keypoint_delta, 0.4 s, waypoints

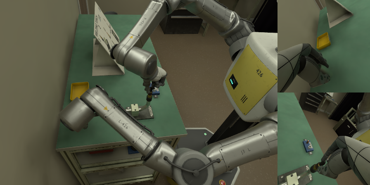R 91 511 493, 0 100 1, 66 0 75, 6, tips 16 35 134, 17 66 135, 7 47 79, -11 43 71. L -181 612 375, 0 100 0, 46 0 -89, 17, tips 16 -32 134, 26 -65 135, 7 -66 135, -11 -47 60. Base. Camera 688, 6 74 67, 100 -8 0

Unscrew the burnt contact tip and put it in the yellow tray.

R501500503499500509502500488t500505499i501496499m500501501r500500499 L500500501493499513508499485t498483495i498509497m500506498r500501500 B500500500
